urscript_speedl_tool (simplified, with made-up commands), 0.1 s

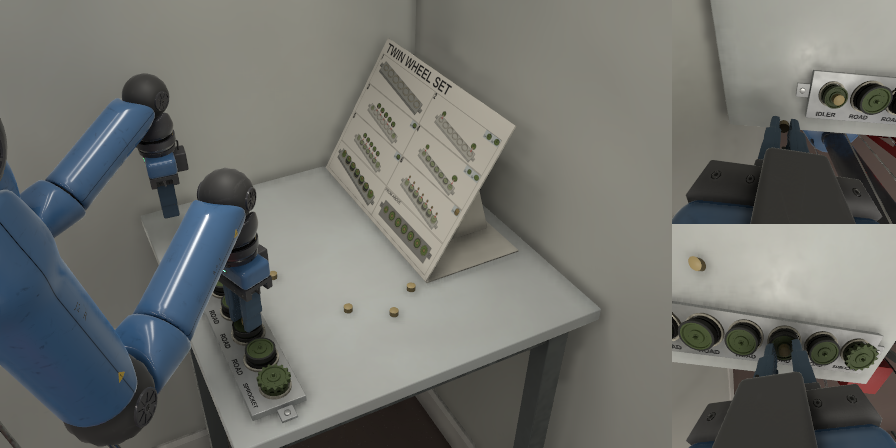R -169 746 790, 0 100 0, 70 0 -71, 24. L -334 723 1061, 0 100 1, 32 1 -95, 14. Base. Camera 1596, -2 59 81, 100 4 0

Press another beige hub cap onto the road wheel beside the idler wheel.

right: speedl(in_tool([0.022, 0.013, -0.055, 0.00, 0.00, 0.00]), a=5)
right: rq_move(191)
left: speedl(in_tool([0.077, 0.176, -0.006, -0.04, -0.02, 0.28]), a=5)
left: rq_move(255)
set_base([0.000, 0.000, 0.00])
